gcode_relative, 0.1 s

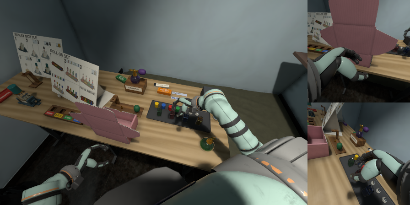R 360 -288 153, 2 42 -91, 100 -7 -1, 28, tips 13 19 104, 20 59 105, 6 60 105. L 296 74 136, -5 -72 -70, -100 7 0, 39, tips 12 -14 104, 20 -65 105, 5 -66 105. Base. Head -24 48. Camera 87 -33 652, 57 -27 -77, -41 -91 2

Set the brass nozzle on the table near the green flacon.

T1 G91 G1 X19.9 Y16.4 Z-0.9 A-0.7 B0.0 C-0.4 S27.3
T2 G91 G1 X0.4 Y0.1 Z-0.1 A0.0 B0.0 C0.0 S39.4
